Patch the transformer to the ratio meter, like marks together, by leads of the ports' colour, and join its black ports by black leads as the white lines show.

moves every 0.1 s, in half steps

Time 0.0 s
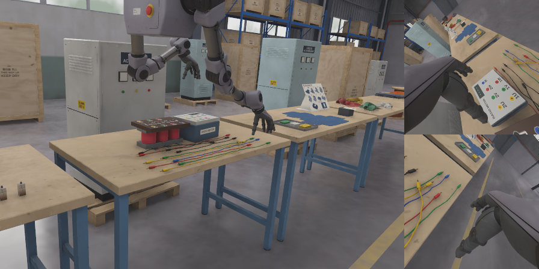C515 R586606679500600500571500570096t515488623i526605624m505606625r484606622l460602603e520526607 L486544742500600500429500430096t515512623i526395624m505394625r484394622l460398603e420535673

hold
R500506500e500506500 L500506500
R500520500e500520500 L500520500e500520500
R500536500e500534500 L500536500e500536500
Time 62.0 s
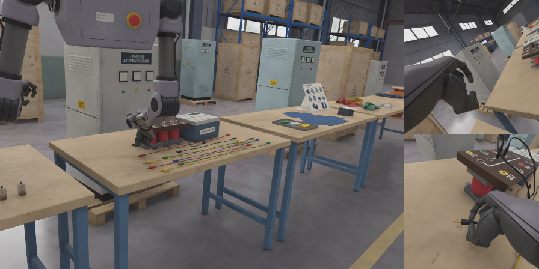C515 R425626646461592500526511596001t514534608i522555609m505545563r488543555l472540551e469555552 L316568600511580560492560421010t516471609i522436610m505456574r489460566l473462560e354553488

R503414511500500492500t502508497
R503402517502500484500t502509496i499491495
R504398521502500479500t502511495i499490494
R504398527502498473500t503512494i499489493
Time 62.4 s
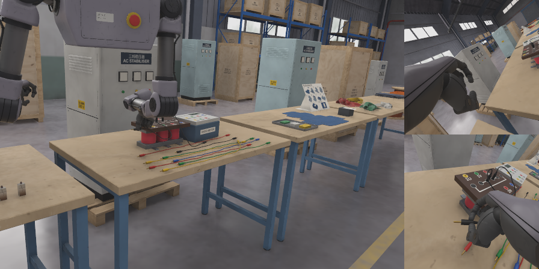C515 R426605649473596501527507596000t514535608i522554609m505545563r488543555l472540551e468555551 L316568600511580560492560421010t516471609i522436610m505456574r489460566l473462560e354553488

R504400533502498467500t504513494i499488493
R505400540503498463500t504514493i499486492
R506406544503498460500
R508414548505496459500i499487491
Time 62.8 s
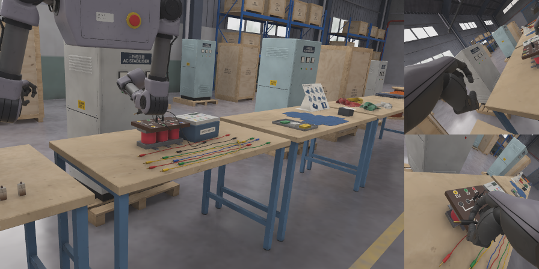C515 R429585658500600503526497597000t514535608i521554610m505545563r488543555l472540551e458555559 L316568600511580560492560421010t516471609i522436610m505456574r489460566l473462560e354553488

R508428548503496458500
R509438550505498456500
R508448551506498458500
R508456554503498458500t504510495i499490494m500500499
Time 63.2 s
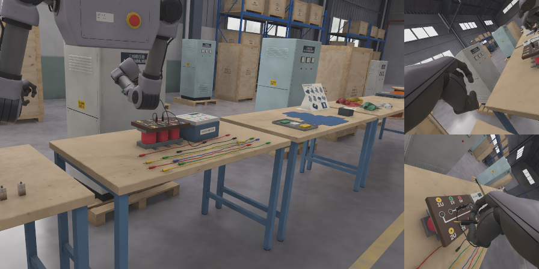C515 R431573667527596506522488597000t513535608i521554610m505545563r488543555l472540551e448553571 L316568600511580560492560421010t516471609i522436610m505456574r489460566l473462560e354553488

R509468552505498459500t503507497i499494496
R510476554505498459500
R510492554505496459500i499493496
R509504555505496459500
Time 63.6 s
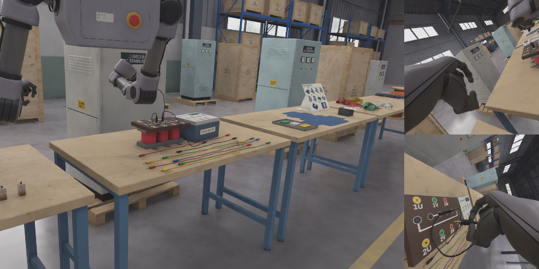C515 R435567681558581510514478597000t514534608i522554610m505545562r488543555l472540551e443549582 L316568601511580560492560421010t516471609i522436610m505456574r489460566l473462560e354553488

R509528552505498459500
R509550552505498462500
R508572543503498475500
R507588530502498490500t503509496i499491495
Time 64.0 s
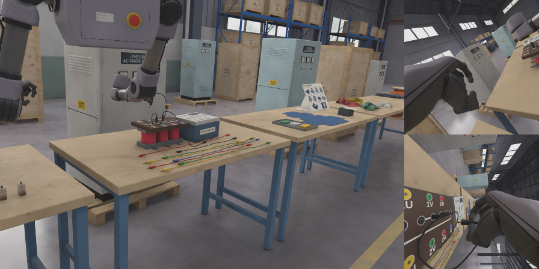C515 R437576690575565512507474596000t514534608i522554610m505545562r488543555l472540551e441545592 L316568601511580560492560421010t516471609i522436610m505456574r489460566l473462560e354553488

R504584516t503511495i499490494
R503574509t503512494i499489493
R501556504t504513494i499488492
R501544501t504515493i499487491
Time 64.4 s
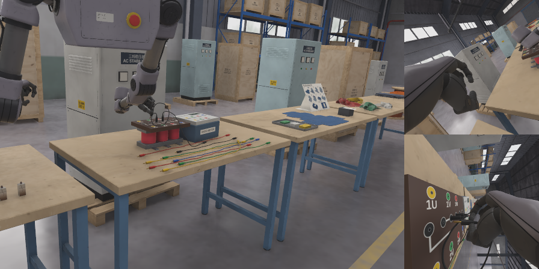C515 R438593693575564512507474596000t514535608i521554610m505545562r488543555l472540551e440543597 L316568601511580560492560421010t516471609i522436610m505456574r489460566l473462560e354553488

R501522499
Rt503510495i499490494
R500500500t503506497i499493496
hold
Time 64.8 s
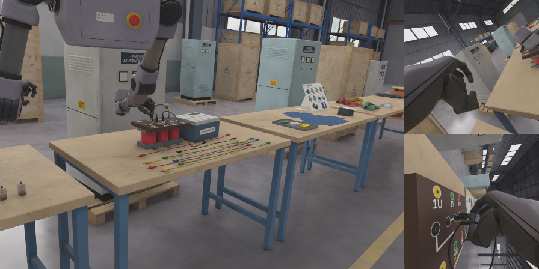C515 R438595693575565512507474596000t514535608i521554610m505545562r488543555l472540551e440542598 L316568600511580560492560421010t516471609i522436610m505456574r489460566l473462560e354553488

hold
hold
hold
hold
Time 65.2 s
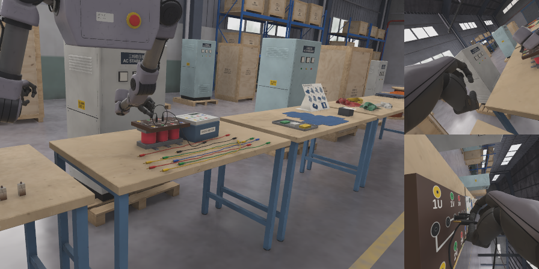C515 R438595693575565512507474596001t514534608i521554610m505545562r488543555l472540551e440542598 L316568600511580560492560421010t516471609i522436610m505456574r489460566l473462560e354553488

R503510500
R506518500
R507514502
R504508501
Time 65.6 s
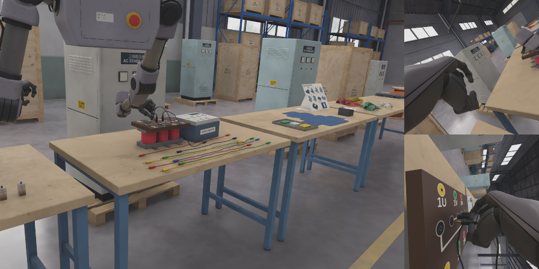C515 R439597693575565512507474596001t514534608i521554610m505545562r488543555l472540551e440542598 L316568600511580560492560421010t516471609i522436610m505456574r489460566l473462560e354553488

R504506501
R504504501
R504504501
R503504503
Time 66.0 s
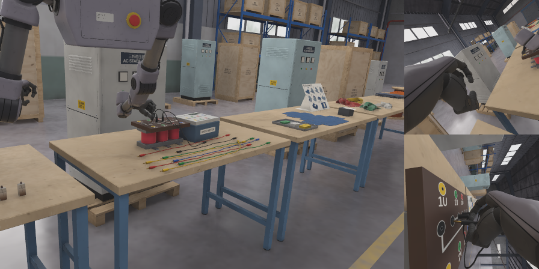C515 R440598693575565513507474596001t514534608i521554610m505545562r488543555l472540551e440542599 L316568601511580560492560421010t516471609i522436610m505456574r489460566l473462560e354553488

R500504500t502508497
R496504499t502510496i499491495
R490504496t503511495i499490494
R485502496t503512494i499489493
